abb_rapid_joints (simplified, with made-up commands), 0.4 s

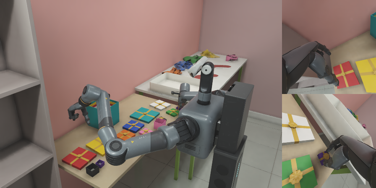R joints -33 73 15 122 33 -78 87, 406 -560 783, 0 0 -100, 43 -90 0, 16, tips 17 24 123, 26 69 125, 6 44 75, -13 40 67. L joints 53 68 -31 106 57 -89 53, 640 301 993, 0 0 -100, -97 -23 0, 62, tips 14 14 121, 27 -85 126, 6 -44 75, -13 -40 67. Torso joints 519. Base. Camera -288 1114 1698, 49 -77 -42, -84 -54 1
T_ROB_R: MoveAbsJ [-33.1,72.6,14.9,122.0,32.8,-78.5,87.4], v10, fine, tool0;
T_ROB_R: g_MoveTo 15.6;
T_ROB_R: Set_thumb [17.1,24.3,123.3];
T_ROB_R: Set_index [25.5,69.0,124.5];
T_ROB_R: Set_middle [5.6,43.8,75.4];
T_ROB_R: Set_ring [-13.1,40.2,67.0];
T_ROB_L: MoveAbsJ [52.9,67.8,-31.2,106.1,56.6,-88.9,52.7], v10, fine, tool0;
T_ROB_L: g_MoveTo 62.5;
T_ROB_L: Set_thumb [14.5,14.3,121.1];
T_ROB_L: Set_index [27.1,-85.4,125.6];
T_ROB_L: Set_middle [5.6,-44.0,75.1];
T_ROB_L: Set_ring [-13.1,-40.4,66.9];
Set_torso [519.3];
Set_base [0.0,0.0,0.0];

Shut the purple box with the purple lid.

T_ROB_R: g_MoveTo 7.1;
T_ROB_R: Set_thumb [17.1,29.3,123.3];
T_ROB_R: Set_index [25.4,63.3,124.6];
T_ROB_R: Set_middle [5.6,43.8,75.5];
T_ROB_R: Set_ring [-13.1,40.2,67.2];
T_ROB_L: g_MoveTo 62.8;
T_ROB_L: Set_thumb [14.3,14.5,121.5];
T_ROB_L: Set_index [27.2,-85.6,125.6];
T_ROB_L: Set_middle [5.6,-44.0,75.4];
T_ROB_L: Set_ring [-13.1,-40.4,67.4];
